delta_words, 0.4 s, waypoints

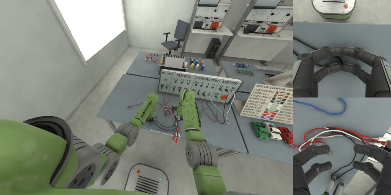R 241 702 394, -2 100 5, 17 5 -98, 41, tips 18 -29 131, 18 28 131, -18 28 131, -18 -28 130. L 25 798 393, -6 97 -22, -97 -1 24, 0, tips 19 5 132, 18 -6 132, -18 -7 133, -18 6 132. Base. Head 14 50. Camera 1656, 0 77 64, 100 0 0

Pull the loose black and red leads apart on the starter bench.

R down 17 away 33 tipaway 6 ccw 34 tipright 2 close 3t500501500i500498501m500499500r500502501 L right 0t500489492i500518488m500518488r500483488 B500500500
